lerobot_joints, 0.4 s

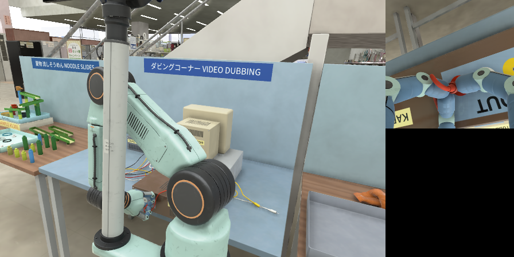R joints -82 52 129 -91 60 142, 213 317 45, 80 -12 -59, 54 57 62, 6, tips 0 -9 131, 14 7 134, -7 0 131. Torso joints 295. Base. Camera -441 -168 622, 87 40 -29, 43 -90 4
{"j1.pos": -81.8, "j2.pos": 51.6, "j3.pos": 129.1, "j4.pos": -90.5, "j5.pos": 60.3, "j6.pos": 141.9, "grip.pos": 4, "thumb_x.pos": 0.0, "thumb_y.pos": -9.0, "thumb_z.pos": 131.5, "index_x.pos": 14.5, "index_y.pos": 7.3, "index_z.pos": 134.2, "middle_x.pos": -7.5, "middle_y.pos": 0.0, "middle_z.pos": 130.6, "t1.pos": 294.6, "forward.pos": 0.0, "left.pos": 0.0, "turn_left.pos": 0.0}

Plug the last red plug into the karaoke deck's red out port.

{"j1.pos": -80.1, "j2.pos": 51.5, "j3.pos": 128.9, "j4.pos": -92.0, "j5.pos": 60.4, "j6.pos": 141.7, "grip.pos": 0, "thumb_x.pos": 0.0, "thumb_y.pos": 2.9, "thumb_z.pos": 122.6, "index_x.pos": -7.1, "index_y.pos": -4.0, "index_z.pos": 117.4, "middle_x.pos": 7.5, "middle_y.pos": -4.6, "middle_z.pos": 118.7, "t1.pos": 294.9, "forward.pos": 0.1, "left.pos": 0.1, "turn_left.pos": 0.0}
